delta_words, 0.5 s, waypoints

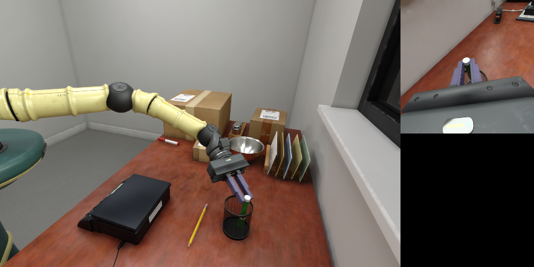R 127 385 430, 42 43 -80, -89 1 -46, 14. Camera 527, 1 42 91, 100 -2 0

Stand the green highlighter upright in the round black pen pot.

R left 2 down 23 away 5 tipaway 0 close 14
